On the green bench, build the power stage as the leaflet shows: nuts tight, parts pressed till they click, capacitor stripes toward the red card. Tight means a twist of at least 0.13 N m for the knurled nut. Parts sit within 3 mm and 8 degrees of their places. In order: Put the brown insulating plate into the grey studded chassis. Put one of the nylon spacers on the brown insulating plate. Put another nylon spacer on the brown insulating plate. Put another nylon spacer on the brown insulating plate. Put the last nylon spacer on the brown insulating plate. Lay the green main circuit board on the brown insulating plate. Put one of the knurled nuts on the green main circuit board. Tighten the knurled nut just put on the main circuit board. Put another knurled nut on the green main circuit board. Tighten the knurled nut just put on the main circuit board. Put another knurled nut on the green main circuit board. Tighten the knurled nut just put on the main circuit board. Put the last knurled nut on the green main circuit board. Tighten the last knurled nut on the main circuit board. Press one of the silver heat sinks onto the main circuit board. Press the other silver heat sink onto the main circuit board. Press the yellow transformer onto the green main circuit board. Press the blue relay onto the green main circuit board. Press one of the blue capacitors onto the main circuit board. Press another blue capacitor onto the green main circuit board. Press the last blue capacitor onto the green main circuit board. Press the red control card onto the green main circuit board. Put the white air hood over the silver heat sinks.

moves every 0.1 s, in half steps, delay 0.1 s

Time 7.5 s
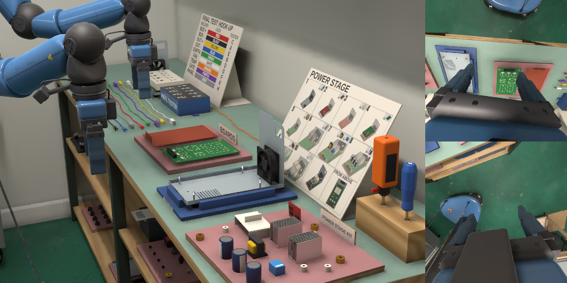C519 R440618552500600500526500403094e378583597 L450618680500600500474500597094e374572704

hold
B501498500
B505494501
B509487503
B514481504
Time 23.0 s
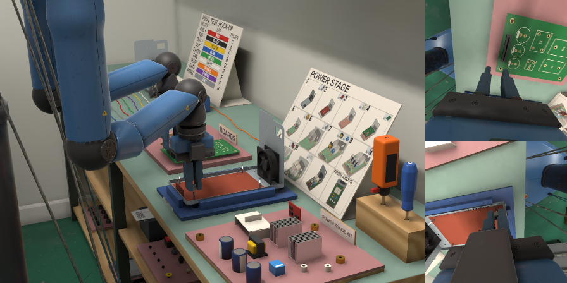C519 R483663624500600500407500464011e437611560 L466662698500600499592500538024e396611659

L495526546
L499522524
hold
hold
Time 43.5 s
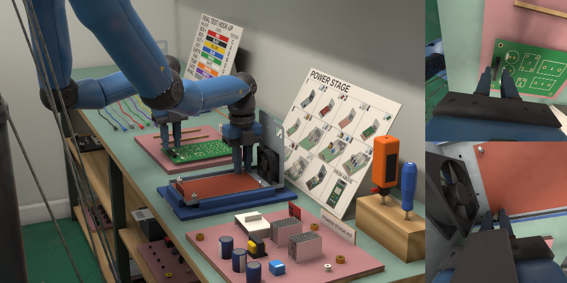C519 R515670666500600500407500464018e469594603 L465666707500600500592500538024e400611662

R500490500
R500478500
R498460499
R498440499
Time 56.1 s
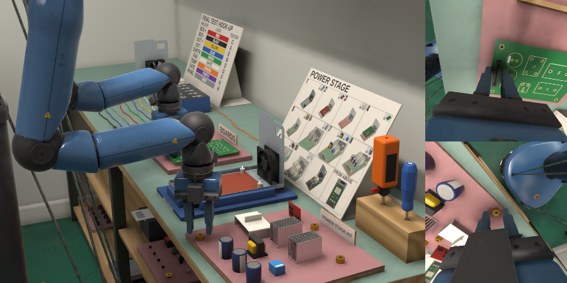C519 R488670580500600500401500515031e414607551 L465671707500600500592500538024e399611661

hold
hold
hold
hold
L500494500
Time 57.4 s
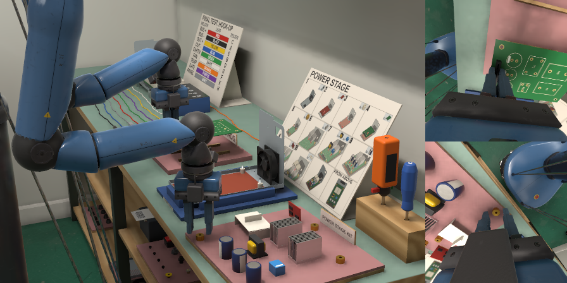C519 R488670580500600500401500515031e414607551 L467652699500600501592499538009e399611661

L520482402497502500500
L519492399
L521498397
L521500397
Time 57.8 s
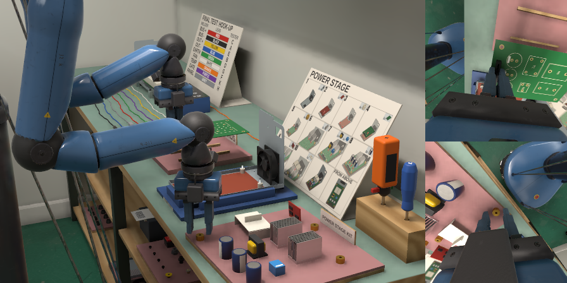C519 R488670580500600500401500515031e414607551 L471647675500600500593500538009e397611661

L521500397498502499500
L519504396
L519512399
L519530409
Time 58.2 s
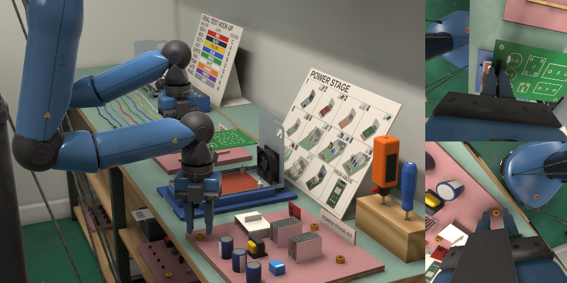C519 R488670580500600500401500515031e414607551 L476647652500600500593500537009e400611661

L516556424
L511566446
L505560471
L501542488
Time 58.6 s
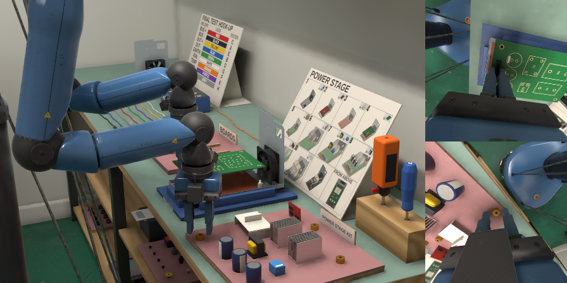C519 R488670580500600500401500515031e414607551 L479659638499600500593500537009e403611660

L500518497
L500504500501502498500
hold
hold
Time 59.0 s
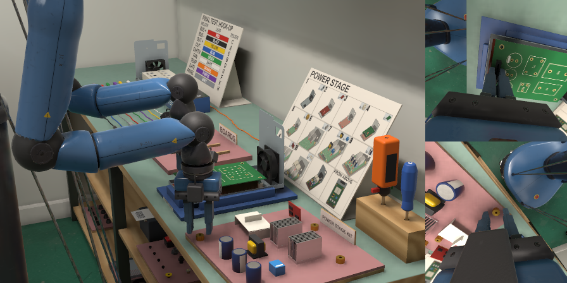C519 R488670580500600500401500515031e414607551 L479663637500600500593500536009e402611660

L500502500
L500506500
L501508498
L501508498
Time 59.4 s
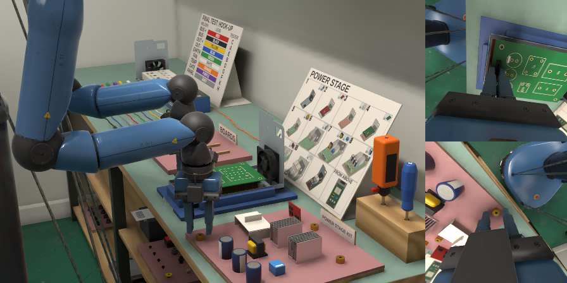C519 R488670580500600500401500515031e414607551 L479664637500600500593500536009e402611660

L500508500
L500508500
L500506500
L500504500
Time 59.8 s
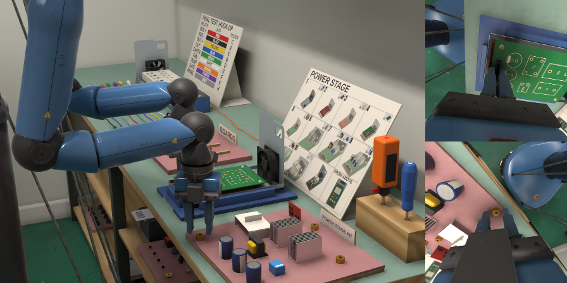C519 R488670580500600500401500515031e414607551 L479666637500600500593500536009e402611660

hold
hold
hold
R500516500
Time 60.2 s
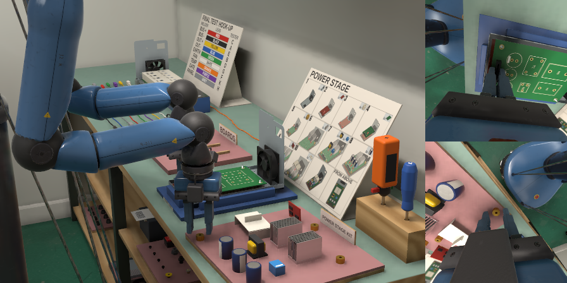C519 R488670580500600500401500515031e414607551 L479666637501600500593499536009e402611660

R500528500500500500478 L500500500499500502510
R500520500 L500500500499500502503
hold
hold
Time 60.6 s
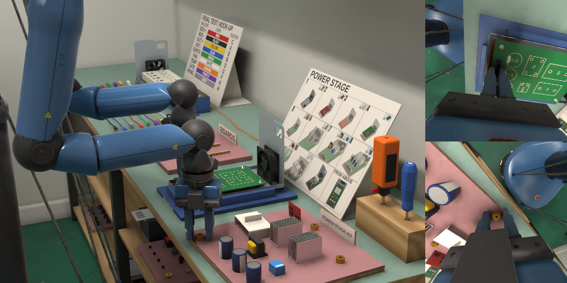C519 R488674580500600500401500515031e414608551 L479666637500600500593500536016e402611660

L500500500500500500500
hold
R500498500 L500498500
R500494500 L500486500
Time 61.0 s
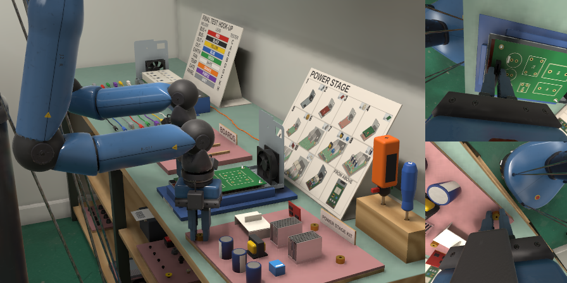C519 R488674580500600500401500515017e414608551 L479667637500600500593500536012e402611660

R502486501500494500500 L499470502
R499474504500460500500 L496450509
R498464509500426500500 L492438524
R498464516500410500500 L485436556
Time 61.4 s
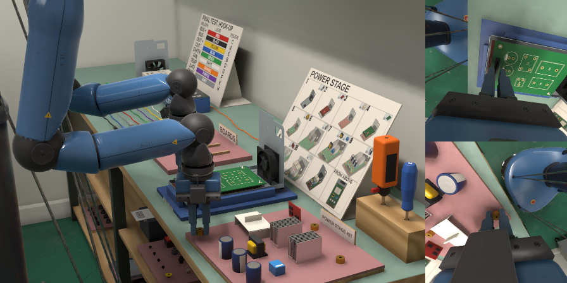C519 R488670581500600500400500494017e414607551 L478658638500600500593500536012e402611660

R499472522500408500500 L477444589502500501538
R497478523500408500500 L470462608
R498482526500406500500 L467480618
R497488528500408500500 L468492621
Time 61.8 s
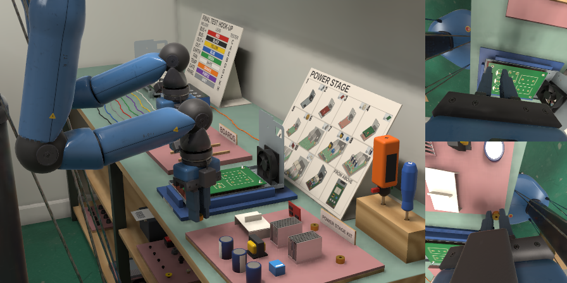C519 R487664585500600500429500430017e416608549 L473648659500600500593500536028e397611661

R498490526502408501500 L468498621
R498492526502408501500 L468500614
R498494526500408500500 L471500607
R498494526500408500500 L477502586
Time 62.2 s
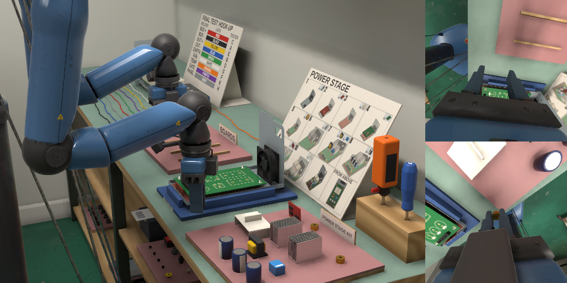C519 R487662591500600500492500400017e419608549 L466647684500600499593500536050e393611659

R498496526500406500500 L484502561
R498498526500406500500 L491500531
R498498526500408500500 L497500510
R497498523500408500500
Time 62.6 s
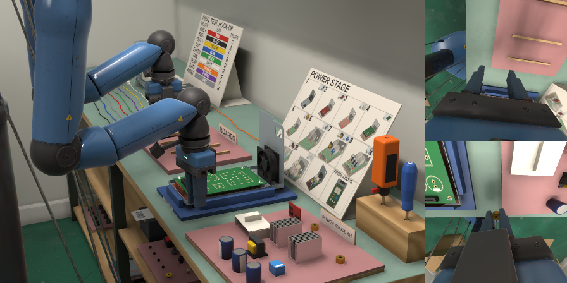C519 R486661598500600500567500426017e423609549 L463647695500600500593500536050e395611659

R497498523500408500500 L500500500500500500500
R498498526500408500500
R498498526500406500500
R498500526500406500500
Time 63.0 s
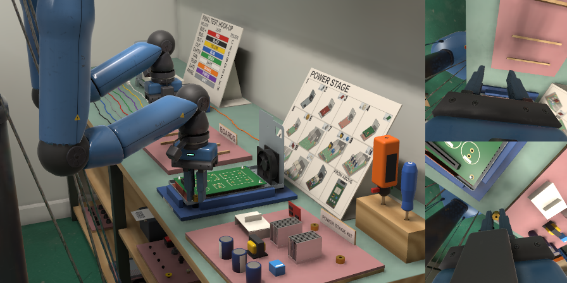C519 R486661603500600500598500479017e426610550 L463647695500600500593500536050e395611659

R498500526502408501500
R498498526502408501500
R498500526500408500500
R497500528501408498500
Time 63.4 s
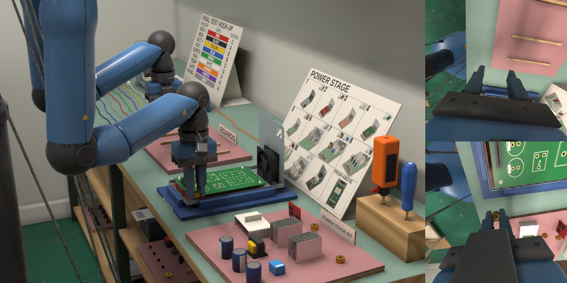C519 R485661609500600500583500556017e430611552 L463647695500600500593500536050e395611659

R497500528501408498500
R497500530500406500500
R498500532500406500500
R497502533500408500500
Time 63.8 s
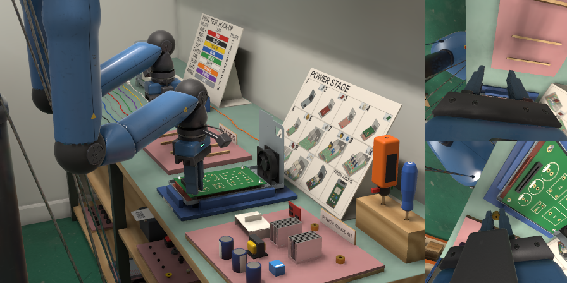C519 R484661616500600500525500597017e433611555 L463647695500600500593500536050e395611659

R496504535500408500500
R497508533500412500500
R497512530502422501500
R498508519502454501500
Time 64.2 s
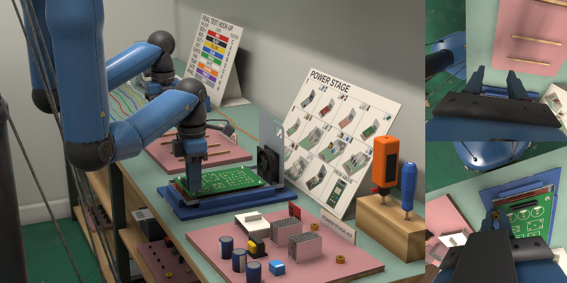C519 R484663624500600500460500591017e437611559 L463647695500600500593500536050e395611659

R499502504501486498500
R500498500
R498498499500500500500
hold
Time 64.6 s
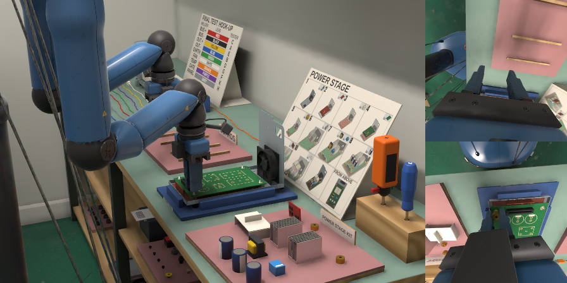C519 R484663624500600500454500589017e437611559 L463647695500600500593500536050e395611659

R500500500
R502504501
R502508501
R500508500
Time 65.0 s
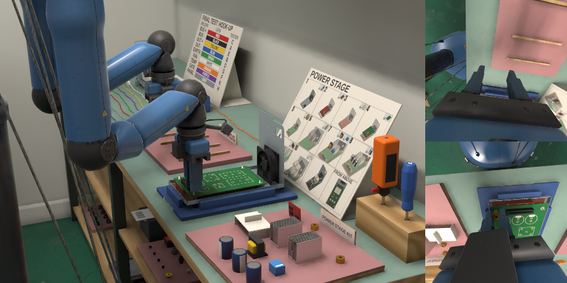C519 R484664624500600500454500589017e437611560 L463647695500600500593500536050e395611659

R500508500
R500508500
R500506500500508500500
R500504500500550500500
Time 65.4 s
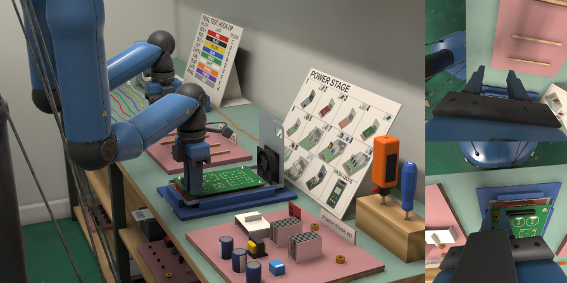C519 R484666624500600500455500589017e437611560 L463647695500600500593500536050e395611659

R500502500500594500500
R500502500500612500500
R500502500500616500500
R500502500500618500500
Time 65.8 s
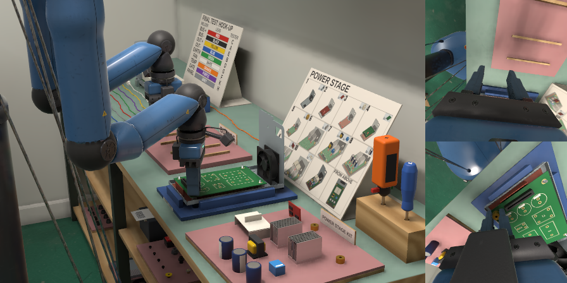C519 R484666624500600500522500597016e437611560 L463647695500600500593500536050e395611659

R500502500500618500500
R500502500500618500500
R500502500500616500500
R500502500500616500500
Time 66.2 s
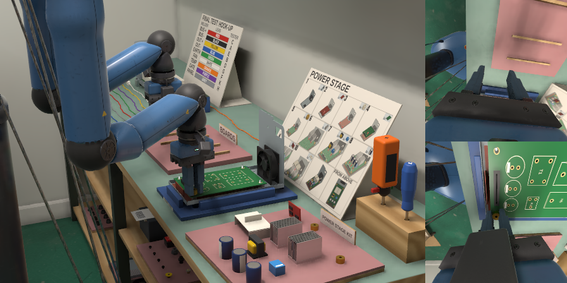C519 R484666624500600500594500533016e437611559 L463647695500600500593500536050e395611659

R499502502500618500500
R499502502500618500500
R499502502502618501500
R499502502500616500500
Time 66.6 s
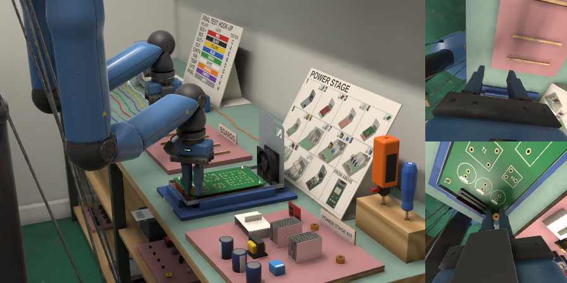C519 R483666624500600500590500456016e437611559 L463647695500600500593500536050e395611659

R502502501500616500500
R502502501500616500500
R502502501500618500500
R502502501501618498500
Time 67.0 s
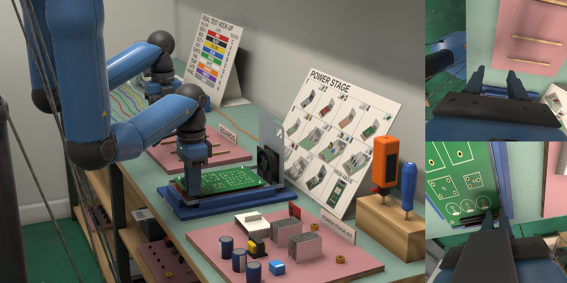C519 R483666624500600500522500403016e437611560 L463647695500600500593500536050e395611659

R502502501501618498500
R502502501500616500500
R502502501500616500500
R502502501500618500500
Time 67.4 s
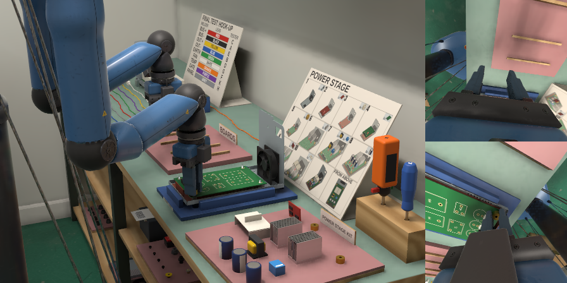C519 R483666624500600500429500429016e437611560 L463647695500600500593500536050e395611659

R502502501500618500500
R503502500500616500500
R501502498500608500500
R501502498500568500500
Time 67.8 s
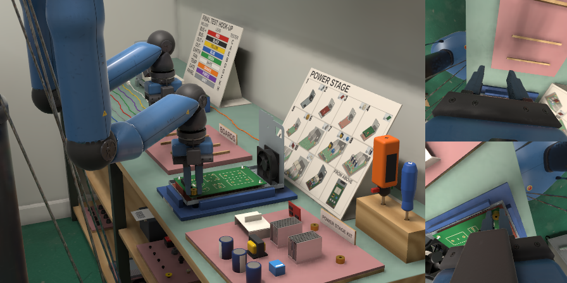C519 R484666625500600500400500499016e437611560 L463647695500600500593500536050e395611659

R500502500500524500500
hold
hold
R500502500500500500510
R500502500500500500507
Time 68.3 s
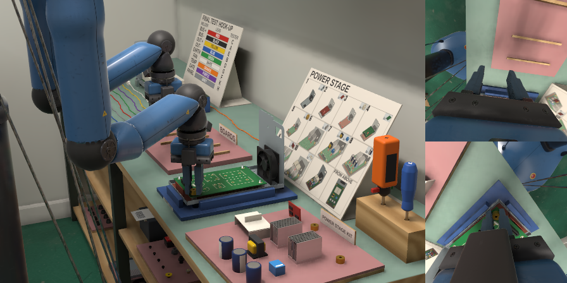C519 R484666625500600500402500520016e437611560 L463647695500600500593500536050e395611659

hold
hold
R500498500500490500500
R501488498500450500500
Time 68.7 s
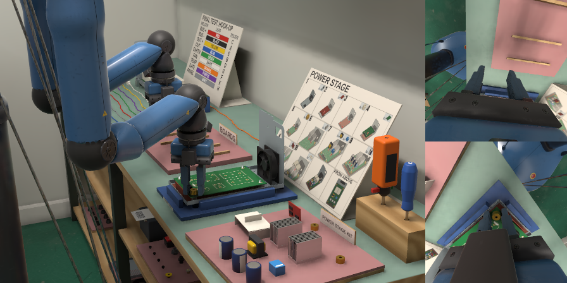C519 R484666625500600500402500520026e437611560 L463647695500600500593500536050e395611659

R500480497500406500500
R498486499500386500500
R500496500500384500500
R500500500500384500500
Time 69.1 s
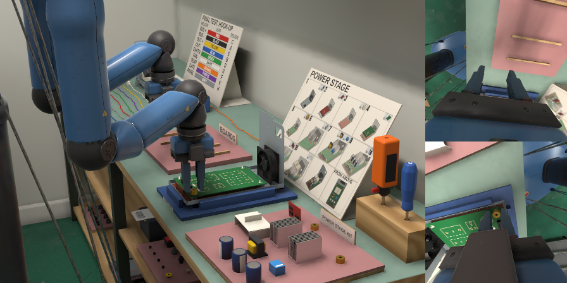C519 R484664624500600500413500450023e437611560 L463647695500600500593500536050e395611659

R500500500500384500500
R500500500500384500500
R500500500500384500500
R500500500500384500500
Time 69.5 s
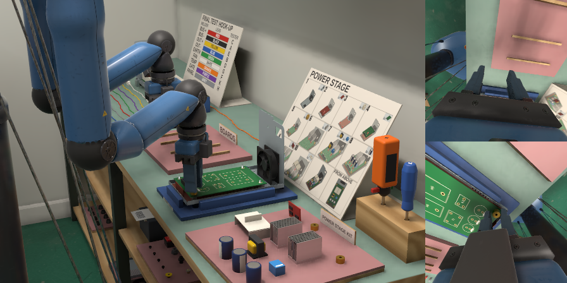C519 R484664624500600500474500404023e437611560 L463647695500600500593500536050e395611659

R500500500500384500500
R500500500500384500500
R500500500500384500500
R500500500500384500500
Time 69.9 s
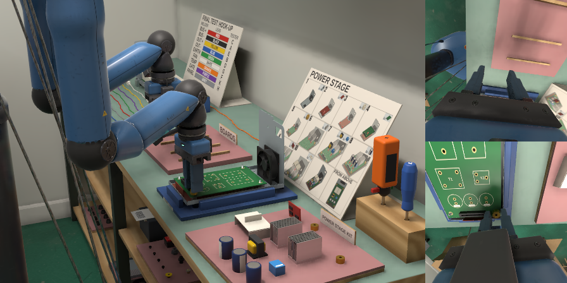C519 R484664624500600500559500419023e437611560 L463647695500600500593500536050e395611659

R500498500500382500500
R500498500500384500500
R500500500500384500500
R500500500500384500500
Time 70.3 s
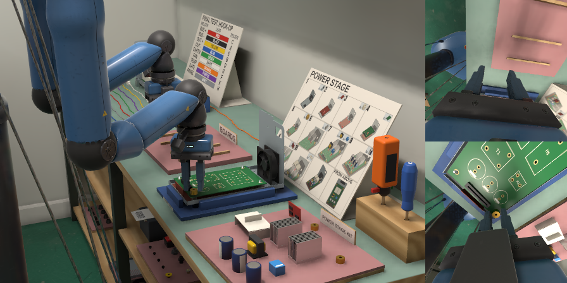C519 R484663624500600500600500495023e437611560 L463647695500600500593500536050e395611659

R500500500500384500500
R500500500500384500500
R500500500500384500500
R500498500500384500500
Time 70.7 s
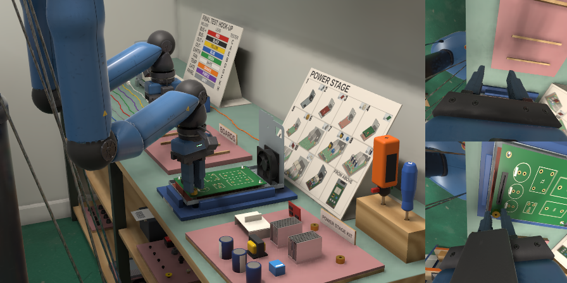C519 R484664624500600500566500575023e437611560 L463647695500600500593500536050e395611659

R498500499501384498500
R498506499501382498500
R500512500500392500486
R500510500500434500500
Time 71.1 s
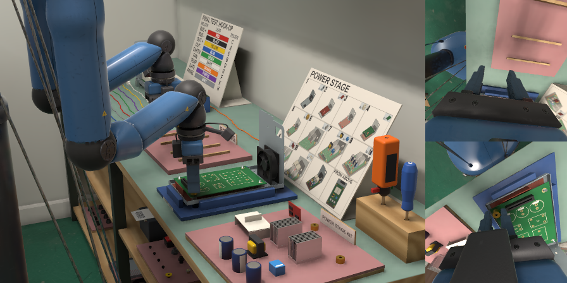C519 R484665624500600500472500596023e437611559 L463647695500600500593500536050e395611659

R500502500500478500500
hold
hold
hold
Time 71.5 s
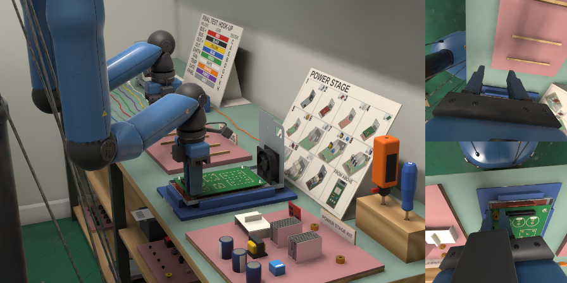C519 R484666624500600500454500589016e437611559 L463647695500600500593500536050e395611659

hold
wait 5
R500498500500550500500
R500498500500600500500
R500498500500614500500
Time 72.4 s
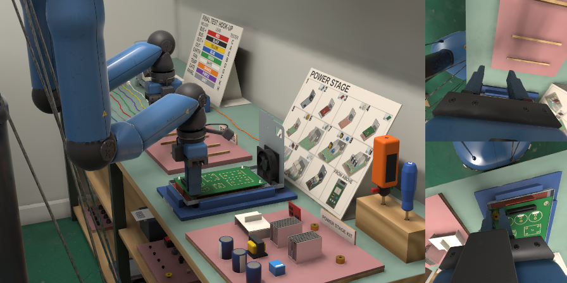C519 R484665624500600500490500599016e437611559 L463647695500600500593500536050e395611659

R500498500500616500500
R500498500500616500500
R500498500500616500500
R499498502500616500500
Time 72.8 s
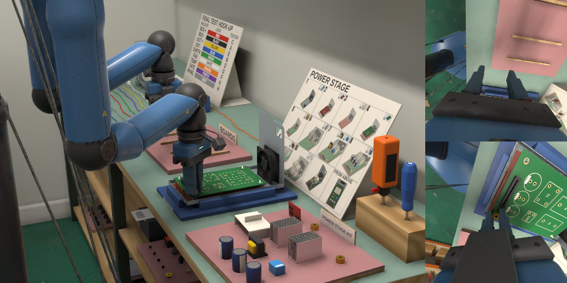C519 R484665624500600500563500578016e437611559 L463647695500600500593500536050e395611659

R499498502500616500500
R500498500500616500500
R500498500500616500500
R500498500500618500500
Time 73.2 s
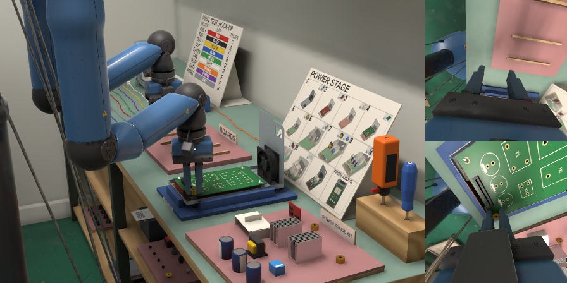C519 R483665624500600500600500500016e437611560 L463647695500600500593500536050e395611659

R500498500500618500500
R500498500500616500500
R500498500500616500500
R500500500500616500500
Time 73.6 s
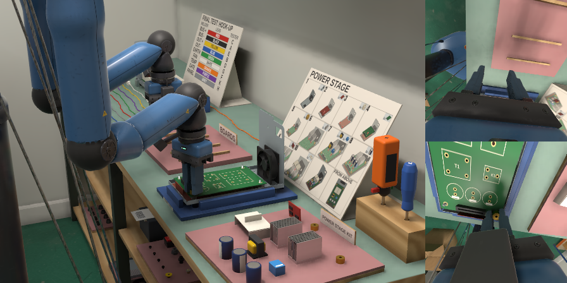C519 R483665624500600500552500415016e437611560 L463647695500600500593500536050e395611659

R500500500500616500500
R500498500500616500500
R500498500500616500500
R500498500500616500500
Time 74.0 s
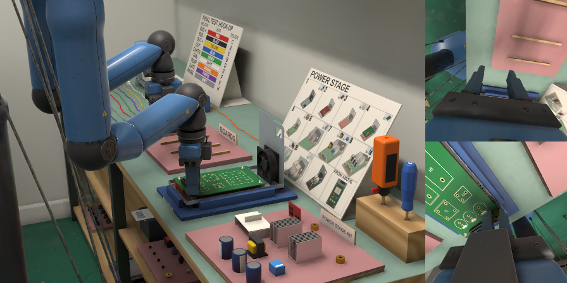C519 R483666624500600500477500403016e437611560 L463647695500600500593500536050e395611659

R500498500500616500500
R500498500500616500500
R500500500500616500500
R500500500500616500500
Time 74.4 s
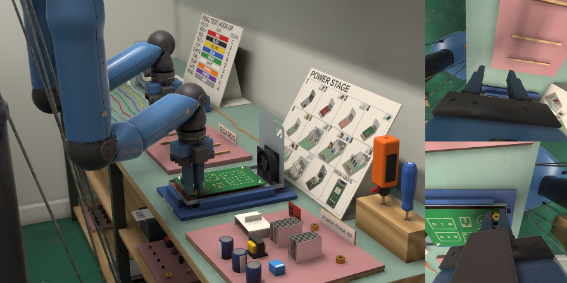C519 R483666624500600500405500467016e437611559 L463647695500600500593500536050e395611659

R500498500500608500500
R500498500500568500500
hold
hold
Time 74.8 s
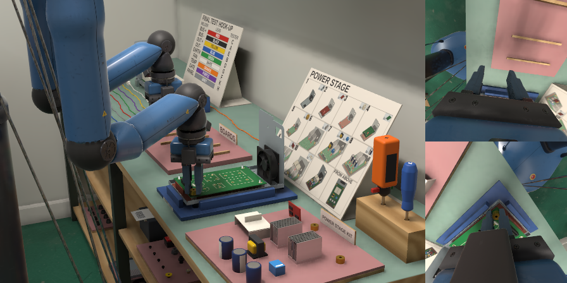C519 R483666624500600500402500519016e437611559 L463647695500600500593500536050e395611659

hold
R500498500500500500510
R500498500500500500507
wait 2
R500496500500474500500
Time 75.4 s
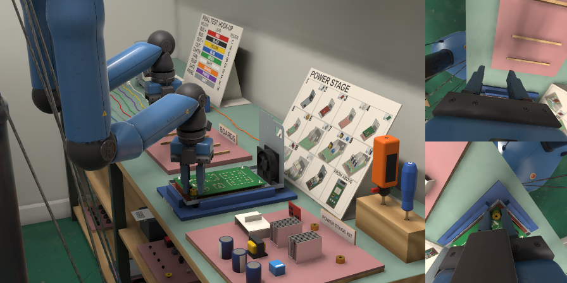C519 R484665624500600500402500519023e437611559 L463647695500600500593500536050e395611659

R500490500500426500500
R500488500500394500500
R500494500500384500500
R500498500500382500500
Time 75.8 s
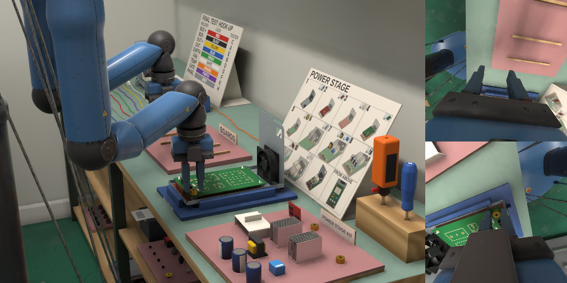C519 R484664624500600500408500460023e437611560 L463647695500600500593500536050e395611659

R500500500500384500500
R500500500500384500500
R500500500500384500500
R498500499500384500500
